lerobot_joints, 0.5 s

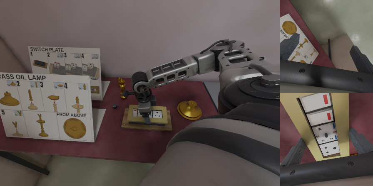R joints 65 71 -92 121 -113 85 12, 317 -327 63, -9 -19 -98, 67 -74 8, 91. L joints 154 44 -119 103 135 -100 51, 346 208 460, 0 0 -100, 0 100 0, 110. Torso joints 454. Base. Head -44 44. Camera 99 -57 531, 52 -50 -69, -70 -72 0
{"right_j1.pos": 65.5, "right_j2.pos": 70.5, "right_j3.pos": -91.9, "right_j4.pos": 120.8, "right_j5.pos": -113.0, "right_j6.pos": 84.9, "right_j7.pos": 12.4, "right_grip.pos": 83, "left_j1.pos": 153.7, "left_j2.pos": 44.4, "left_j3.pos": -119.3, "left_j4.pos": 103.2, "left_j5.pos": 135.3, "left_j6.pos": -100.1, "left_j7.pos": 51.2, "left_grip.pos": 100, "t1.pos": 453.5, "forward.pos": 0.0, "left.pos": 0.0, "turn_left.pos": 0.0, "pan.pos": -44.1, "tilt.pos": 43.9}

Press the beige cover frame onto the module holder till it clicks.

{"right_j1.pos": 64.9, "right_j2.pos": 70.4, "right_j3.pos": -91.4, "right_j4.pos": 117.1, "right_j5.pos": -108.8, "right_j6.pos": 82.8, "right_j7.pos": 8.0, "right_grip.pos": 74, "left_j1.pos": 153.7, "left_j2.pos": 44.4, "left_j3.pos": -119.3, "left_j4.pos": 103.2, "left_j5.pos": 135.3, "left_j6.pos": -100.1, "left_j7.pos": 51.2, "left_grip.pos": 100, "t1.pos": 453.6, "forward.pos": -0.1, "left.pos": 0.0, "turn_left.pos": 0.0, "pan.pos": -44.0, "tilt.pos": 43.9}
